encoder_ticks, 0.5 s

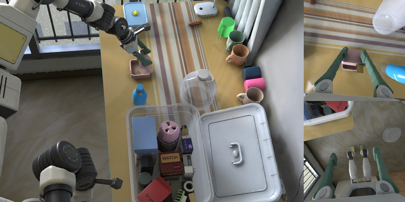R joints 164 4 -95 111 -73 34 -160, 430 1 310, 0 0 -100, 0 -100 0, 124. L joints -10 125 -5 88 -5 8 -54, 657 674 102, 53 2 -85, 3 -100 0, 46. Torso joints 294. Camera 532 -353 1475, 8 50 -86, 100 -6 6
3913,2095,969,3306,1214,2440,228,124,1938,3474,1986,3044,1990,2144,1434,46,294

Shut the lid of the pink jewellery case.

3914,2094,970,3306,1213,2439,228,124,2015,3335,1897,3147,2122,1996,1294,46,294
